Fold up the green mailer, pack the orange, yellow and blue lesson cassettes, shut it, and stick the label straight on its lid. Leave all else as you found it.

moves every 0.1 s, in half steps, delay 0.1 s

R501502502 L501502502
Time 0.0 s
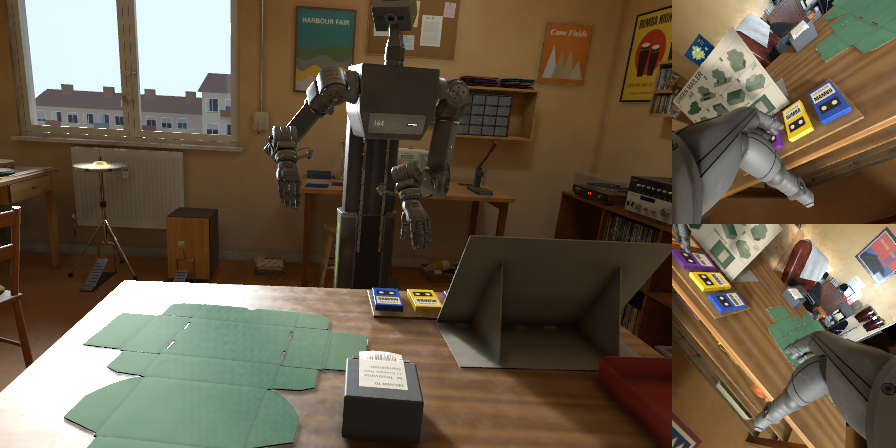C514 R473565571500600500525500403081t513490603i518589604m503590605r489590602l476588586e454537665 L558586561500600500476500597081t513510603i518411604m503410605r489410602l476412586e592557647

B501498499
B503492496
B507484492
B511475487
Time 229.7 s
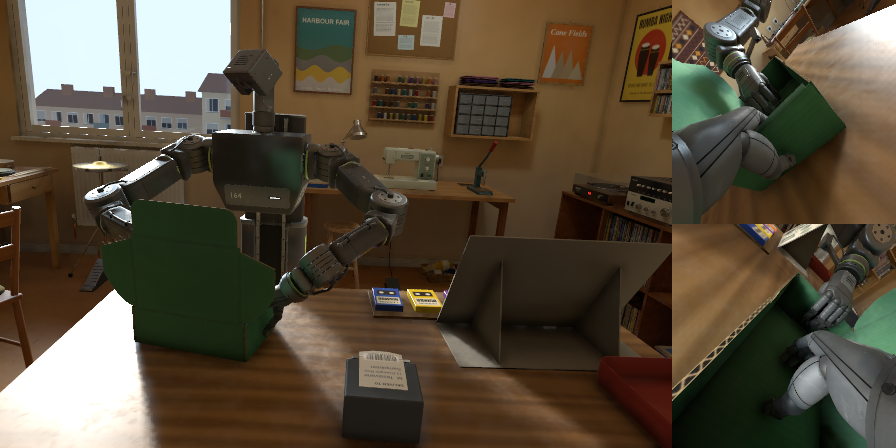C514 R430616481500600500595500470058t511503604i518573605m503574605r489577602l477578591e359566541 L467613470483599498597516480004t512468603i518452604m503451604r490450603l477448591e537558525

L502518503
L502522503t503484494i499508497r500503499l500502500e481510494
L502522503i499507497
hold
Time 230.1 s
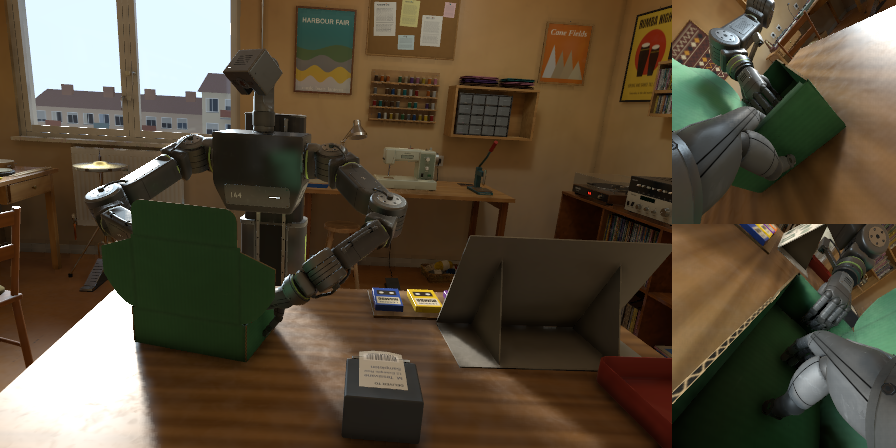C514 R430616481500600500595500470058t511504604i517573605m503574605r489577602l477578591e359566541 L467613470480598498596520479005t512469602i518453604m503451603r489451602l476448592e536559525

L501512502501498494500i499506497m500501500
L500504503501496487500l501502500
L498498504498496480500
L498494504497496478500r501504499
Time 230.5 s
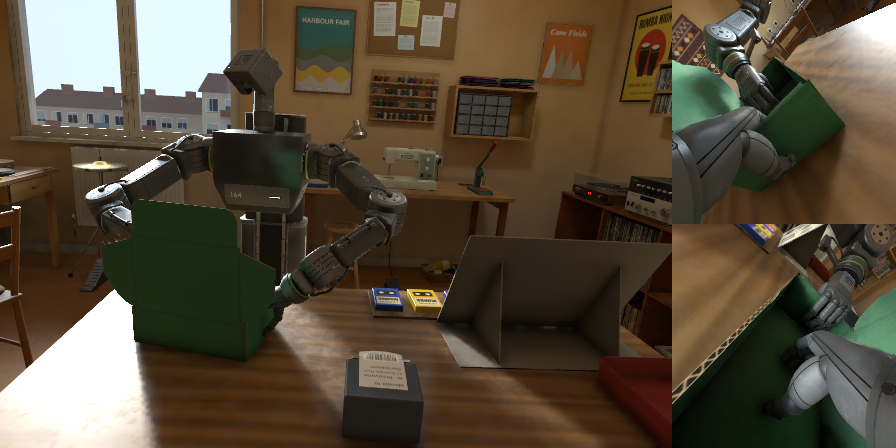C514 R430616481500600500595499470058t511503604i517573605m503574605r489577602l477578591e359566541 L467613470486599497597513480005t512469602i517452604m503450604r489450603l477448592e536557525

L498494504497498482500
L498494504499498491500m500503499l500502500
L500496503r500505498
hold
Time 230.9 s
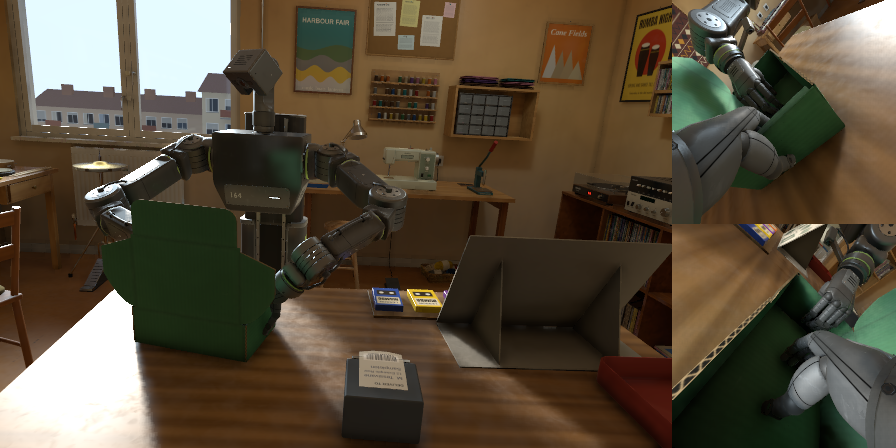C514 R430616481501600500595499470058t511503604i518573605m503574605r489577602l477578591e359566541 L467612470494600496598505481005t512469603i517452604m503451604r489450603l476449592e536554524

Lt503482493i500509497m501504498
Ll500502499
L501498504499500498500t504475488i499512495m501506497r501506498
L499502506498500494500t504473486i499513494
L497506507497500490500t505472486i499514494m500507497
L497508507497498482500
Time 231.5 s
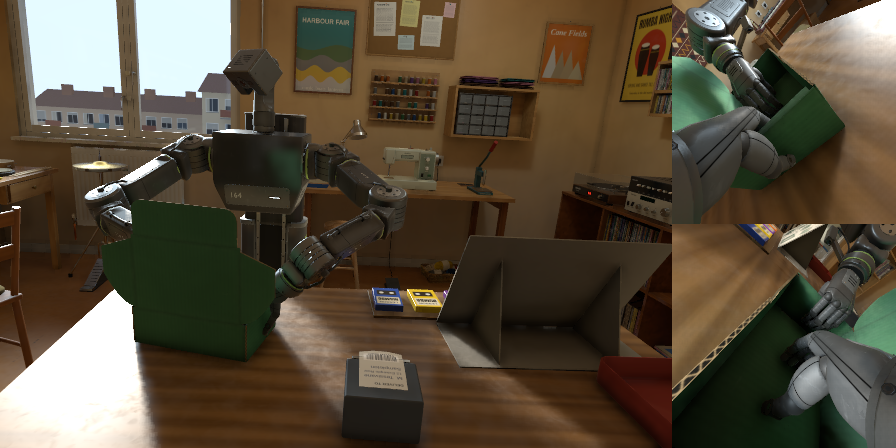C514 R430616481501600500595499470058t511503604i518573605m503574605r489577602l477578591e359566541 L467613470496600495598503480004t512469603i518453604m504452604r490451603l476450592e536554524

L497512507498498480500l500501500
L496516505495498476500t505472485i499512495
L499518506496498481500m500505498l501501500
L499518506497500485500
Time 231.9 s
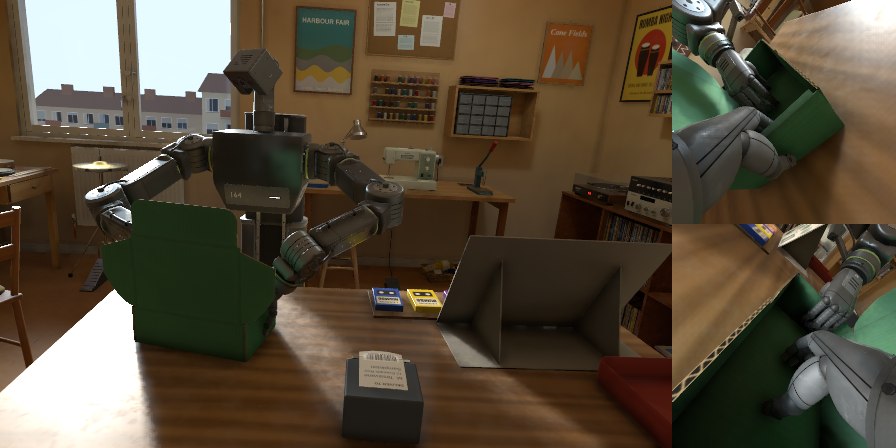C514 R430616481500600500595499470058t511503604i517573605m503574605r489577602l477578591e359566541 L466613470507600493598492481004t512470603i518454604m504453603r490452602l476451592e534552522

L501518504500500490500
hold
hold
hold
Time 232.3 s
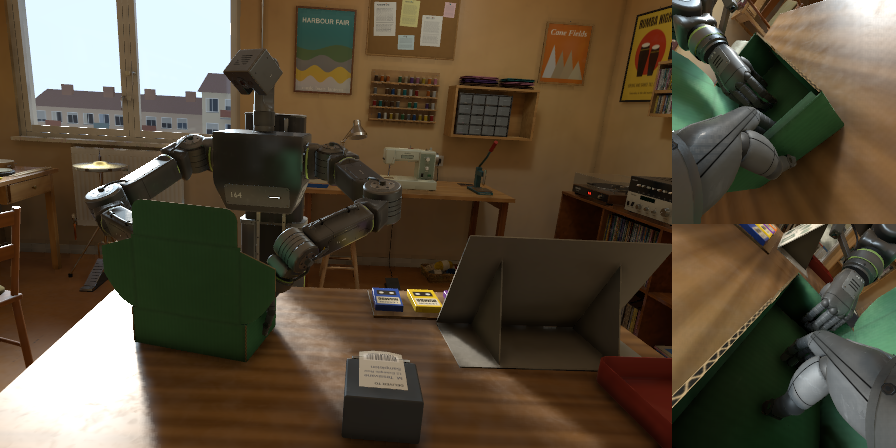C514 R430616481500600500595499470058t511503604i517573605m503574605r489577602l477578591e359566541 L466613470512599492597487482004t512470603i519455604m504453603r490453602l477451591e533550521

R501500502 L503510505t505473487i498509496m500503499r500503499
R501484502 L503504505t505474488i498508497m500502500r500502499
R501446502 Lt505476489i499507497
R502406503t501499500i500501500m500501500 L506504505
R500376507500502500500 L516506506t504477490i500507497e493498497
